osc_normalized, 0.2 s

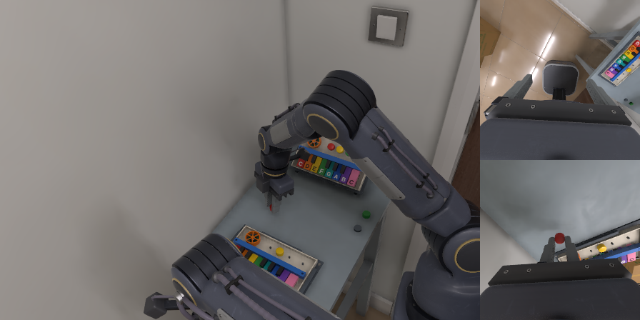R 435 -431 56, 10 8 -99, -64 77 0, 20. L 444 38 264, 0 0 -100, 0 -100 0, 110. Base. Camera 324 285 901, 18 -71 -68, -98 -13 -12

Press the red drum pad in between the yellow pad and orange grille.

[0.008, 0.331, -0.002, 0.005, -0.005, -0.264, 0.83, 0.000, 0.002, 0.000, 0.000, 0.000, 0.000, -1.00, 0.000, 0.000, 0.000]
